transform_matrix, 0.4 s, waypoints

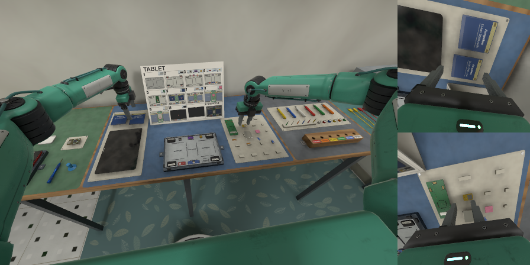R 655 -326 37, 0 1 -100, -1 -100 -1, 34. L 797 258 65, -1 0 -100, 100 -1 -1, 98. Base. Camera 132 -12 573, 67 -10 -74, -14 -99 0
right matrix: 1.000 -0.005 -0.001 0.655 -0.005 -1.000 0.008 -0.326 -0.001 -0.008 -1.000 0.037; gripper: 0.034
left matrix: 0.009 1.000 -0.010 0.797 1.000 -0.009 0.002 0.258 0.002 -0.010 -1.000 0.065; gripper: 0.098
base: 0.000 0.000 0.000

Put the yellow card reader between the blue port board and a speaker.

right matrix: 1.000 -0.005 0.004 0.663 -0.005 -1.000 0.002 -0.340 0.004 -0.002 -1.000 0.027
left matrix: 0.009 1.000 -0.010 0.796 1.000 -0.009 0.002 0.258 0.002 -0.010 -1.000 0.065
